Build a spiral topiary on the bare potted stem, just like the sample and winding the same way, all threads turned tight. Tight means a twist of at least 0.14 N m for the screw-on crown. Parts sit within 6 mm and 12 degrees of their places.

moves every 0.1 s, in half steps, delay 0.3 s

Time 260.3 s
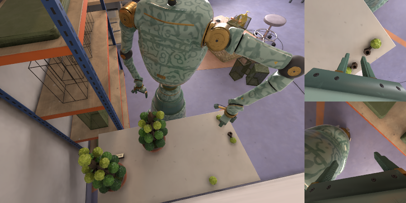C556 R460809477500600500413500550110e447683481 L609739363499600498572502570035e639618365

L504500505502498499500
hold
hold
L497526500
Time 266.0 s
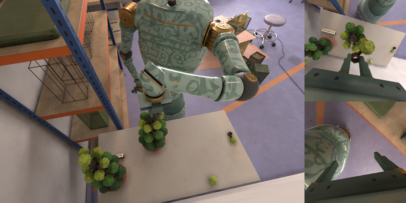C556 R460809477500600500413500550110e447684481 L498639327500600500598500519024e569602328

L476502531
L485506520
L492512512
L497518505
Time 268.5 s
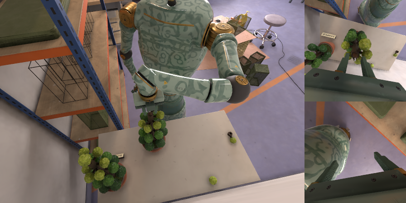C556 R460809477500600500413500550110e447684481 L494644334500600500598500518035e567600329

L601548493502490499500e601538509
L597556497500490500500e598540517
L593560502500490500500e596544524
L592564504500490500500e592540532
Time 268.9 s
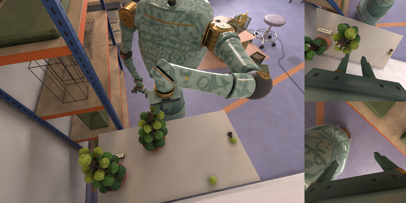C556 R460809477500600500413500550110e447683481 L510643332500600500597500523035e581601329

L590568505502490499500
L588566505502490499500
L585568507499490498500
L584568510499490498500
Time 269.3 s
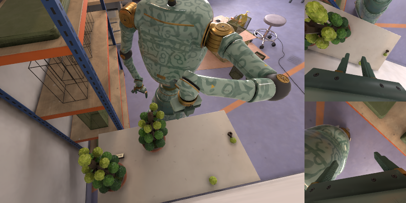C556 R460809477500600500413500550110e446684481 L530656332499600500595501530035e602610334

L584570510500490500500
L584570510500490500500
L586570512500490500500
L583570514500490500500
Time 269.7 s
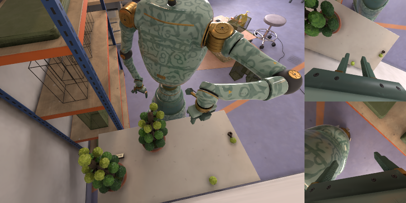C556 R460809477500600500413500550110e447683481 L551673333499600500592501538035e625616348

L583570514500490500500
L583570514500490497500
L584572516500490497500
L582572517500490500500
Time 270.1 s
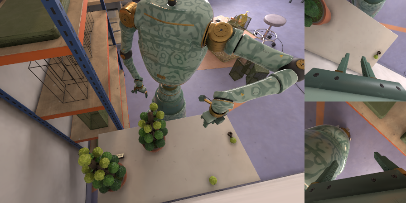C556 R460809477500600500413500550110e447683481 L569689336499600500589501545035e636613360

L581570518500490500500
L581568518500490500500
L581568518500490500500
L582570520499490498500
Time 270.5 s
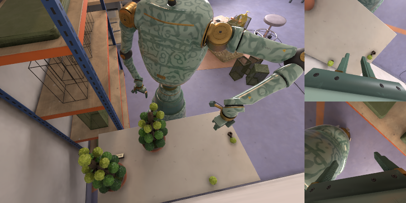C556 R460809477500600500413500550110e447683481 L587705339499600500585500552035e641610367

L582570523499490498500
L579568522500492500500
L575568521500494500500
L561562517
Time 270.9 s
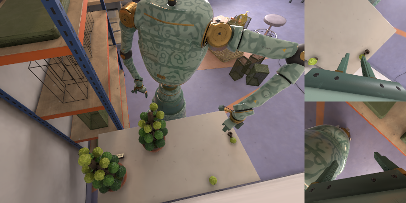C556 R460809477500600500413500550110e447683481 L605721343500600500581500558035e642609369

L542554512
L522538508
L508516504
hold
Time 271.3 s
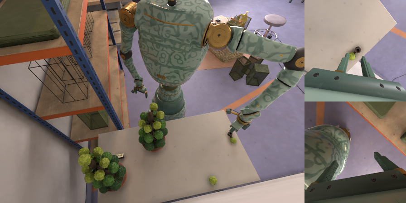C556 R460809477500600500413500550110e447683481 L620735347500600500579500561035e640614366

hold
hold
hold
hold
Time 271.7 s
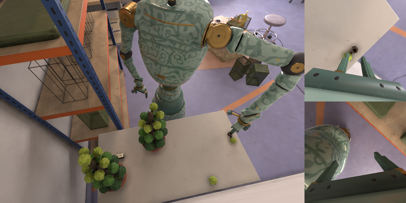C556 R460809477500600500413500550110e447683481 L621738348500600500579500561035e640616366

L499498498
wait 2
L500500500
hold
L500504500
L498526501500498500500
L497550503
L498560501
L498558501
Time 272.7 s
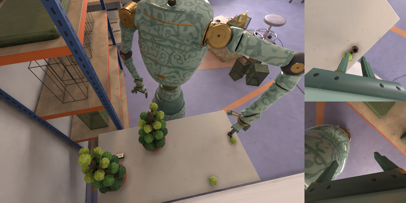C556 R460809477500600500413500550110e447683481 L621739347500600500579500561035e639617364

L498544501e477538482
L500528500e483524486
L499514498
L500504500500498500500
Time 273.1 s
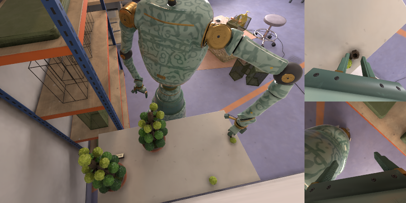C556 R460809477500600500413500550110e447683481 L621752348500600501579500562035e634627360

hold
hold
hold
hold
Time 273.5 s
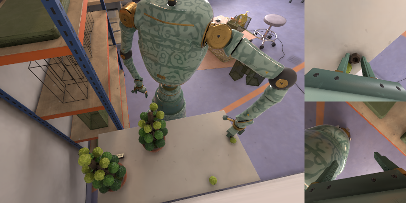C556 R460809477500600500413500550110e447683481 L621755348500600500578500562035e632629359

L500500500500500500483
hold
hold
hold
L500484500500500500492
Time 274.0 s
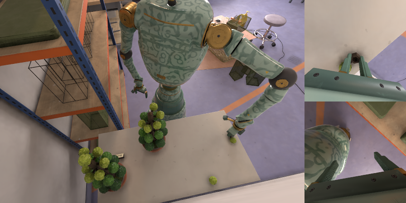C556 R460809477500600500413500550110e447684481 L621755348500600500578500562024e632629359

L500454500
L489430496500506500500
L473418489500518500500
L456418482500528500500
L444424477500534500500
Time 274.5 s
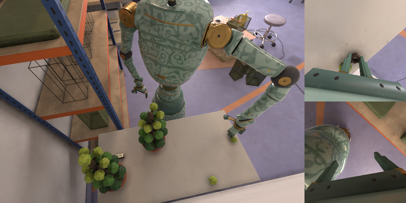C556 R460809477500600500413500550110e447684481 L621748347500600500578500562024e636622362

L438428473500538503500
L437432475500538503500
L435432476498538501500
L434430474498540501500
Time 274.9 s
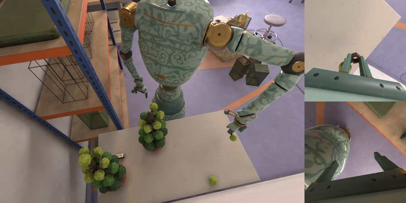C556 R460809477500600500413500550110e447684481 L611731343500600500590500544024e640613366

L435430476500540503500
L435430479500538503500
L434430480498538501500
L434430480498538501500
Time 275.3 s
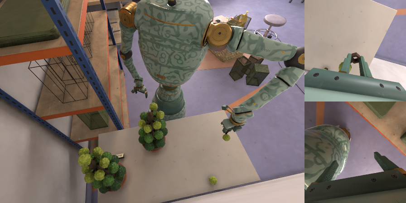C556 R460809477500600500413500550110e447684481 L597716338499600499599502517024e641610368

L435430482498538501500
L435430484498538501500
L433430486498538501500
L433430489500536500500
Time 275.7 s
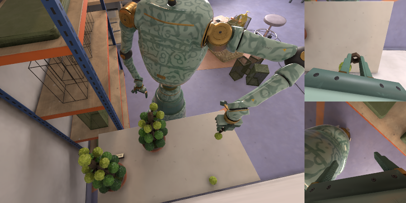C556 R460809477500600500413500550110e447684481 L585703335497600498600503492024e640610366

L434430490500536500500
L433430491498538501500
L431430493498538501500e460506453
L431432495499538498500e452498446
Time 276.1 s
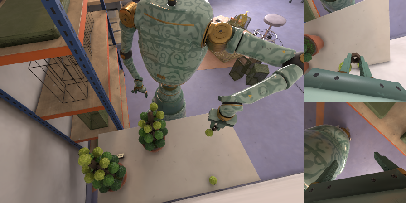C556 R460809477500600500413500550110e447684481 L569686331496600498592503461024e635613359

L431434498499538498500e451498447
L429434500500536500500
L429436502500536500500
L427438504499538498500
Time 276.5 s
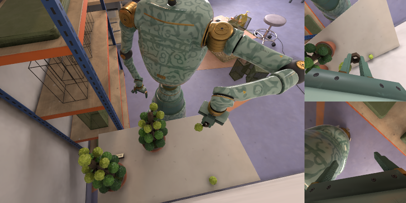C556 R460809477500600500413500550110e447684481 L554671330496600498577502437024e625614348

L427440506499538498500
L426440508500536497500
L422444510500536497500
L421448514499536498500
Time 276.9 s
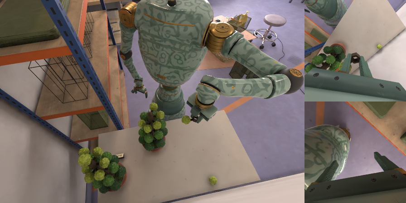C556 R460809477500600500413500550110e447684481 L541658331496600498559501420024e614612340

L419450516500538500500
L418452517502538499500
L417458520502536499500
L416464521500536500500e407482492
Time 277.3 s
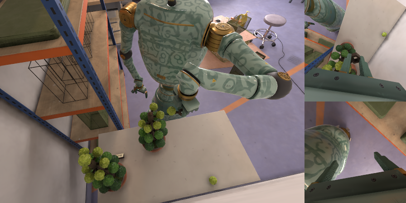C556 R460809477500600500413500550110e447684481 L522645334498600499532499405024e591604330

L412470522500538500500e404488497
L410478523500538500500e403494503
L412488522500536500500e406502509
L412502519498536501500
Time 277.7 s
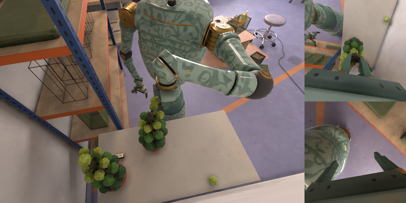C556 R460809477500600500413500550110e447684481 L506637337500600500508500400024e576600329

L432516510498532501500
L474532493498526501500
L501530486501518502500
L507516489
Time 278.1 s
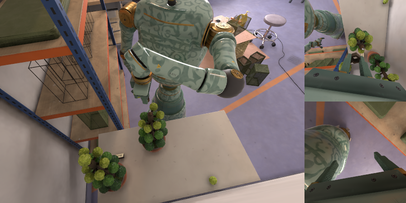C556 R460809477500600500413500550110e447683481 L485634343501600500476500403024e552601331

hold
hold
hold
hold
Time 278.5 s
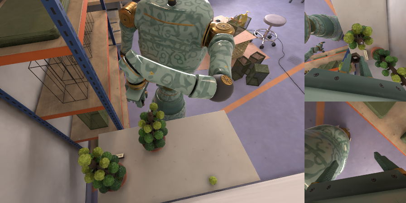C556 R460809477500600500413500550110e447683481 L483639341500600501466501406024e552605331

hold
L501500502
hold
hold
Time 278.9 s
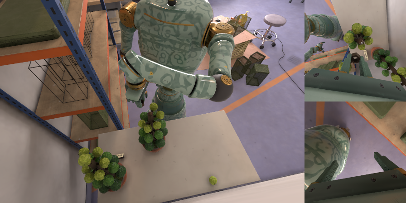C556 R460809477500600500413500550110e447683481 L483639341500600500466500406024e552605331

L503498500
hold
L503498500
L512500493
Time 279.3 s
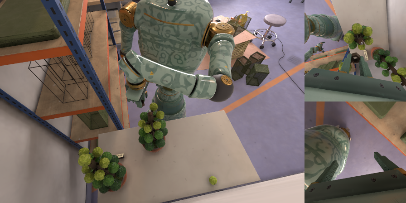C556 R460809477500600500413500550110e447683481 L484639341500600500466500406024e552605331

L524500485498498501500
L527500482
L526500484
L521500485
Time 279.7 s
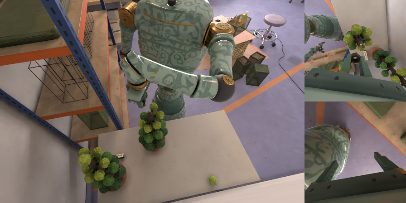C556 R460809477500600500413500550110e447683481 L486639339500600500467500406024e555605330

L520500486500498497500
L518504490e516510497
L510512494500500500500
L505518496
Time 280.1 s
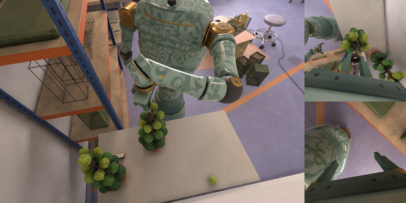C556 R460809477500600500413500550110e447683481 L491639336500600500468500405024e560606329

L502522499
L501524502
L501524502
L500522500
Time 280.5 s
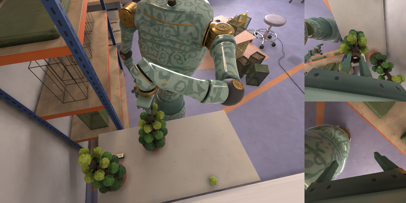C556 R460809477500600500413500550110e447684481 L492642335500600500468500405024e561609329

L500522500
L501520502
L501512502
L501508502
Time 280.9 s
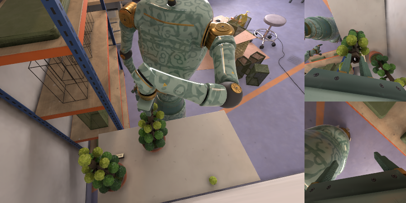C556 R460809477500600500413500550110e447684481 L492648335500600500468500405024e562613329

hold
hold
L502498499500500500511
hold
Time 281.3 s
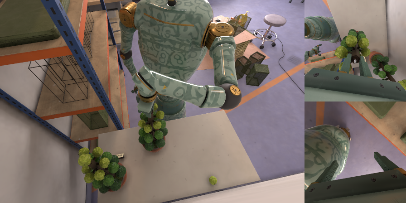C556 R460809477500600500413500550110e447684481 L492650335500600500468500405024e562615329

L501494502
L500470503
L503444500500498500500
L519440492500492500500
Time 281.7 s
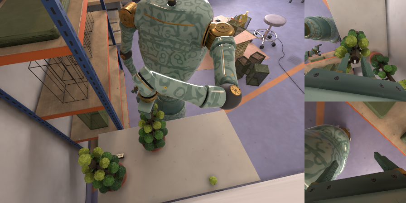C556 R460809477500600500413500550110e447684481 L492650334500600500468500405035e562615329

L538456483500484500500e534468497
L559490471500474500500e557496496
L571522464501466502500
L573540462502464506500
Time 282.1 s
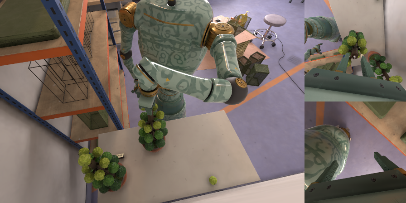C556 R460809477500600500413500550110e447684481 L496639333500600500473500404035e566606328

L568546463501464510500
L564552464499464511500
L563556466498464510500
L560558465498464510500
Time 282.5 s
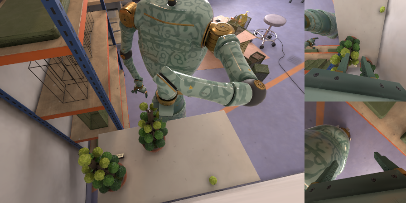C556 R460809477500600500413500550110e447684481 L511646325495600500499500400035e583612329

L557560465498464510500e569544529
L555562466496464511500e567542533
L554566468495464509500
L551566467495466509500
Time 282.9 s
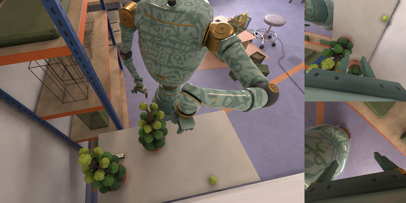C556 R460809477500600500413500550110e447684481 L524659317488599497526500404035e600621334

L551566467493466511500
L551568467492464509500
L550570469492464509500
L548570470492464509500
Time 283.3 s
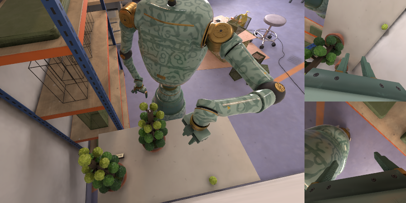C556 R460809477500600500413500550110e446684481 L535673309482598489551500414035e613627341

L548572473492466509500
L548572473491466508500
L549572472490464506500
L548574473490464506500
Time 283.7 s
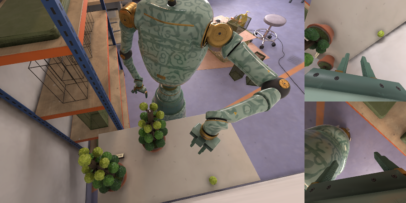C556 R460809477500600500413500550110e446684481 L546689303479595479572500431035e621630348

L548574473490464506500
L549574474490464506500
L549574474490464506500
L550574476490464503500
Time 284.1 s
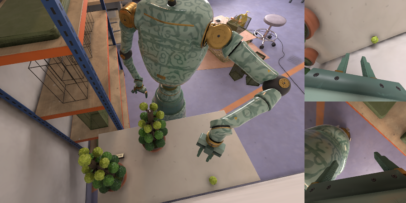C556 R460809477500600500413500550110e446684481 L556705296482593467588500452035e624633352

L549574477488464502500
L548572476488464502500
L546570474488464502500
L538562476493470501500
